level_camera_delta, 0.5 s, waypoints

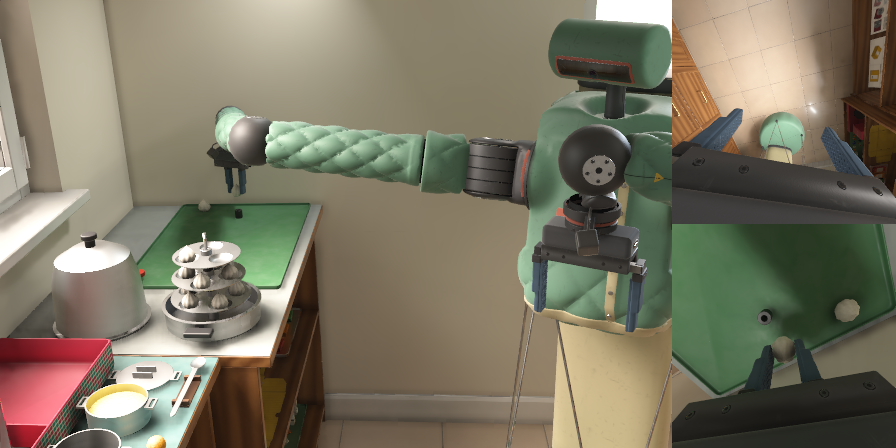R -331 752 2257, -1 100 0, -92 -1 39, 30. L 306 507 947, 0 100 0, -84 0 54, 110. Base. Camera 830, -2 36 93, 100 5 0

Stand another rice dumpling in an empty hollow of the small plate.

R507439332500500500499 L500500500 B500500500
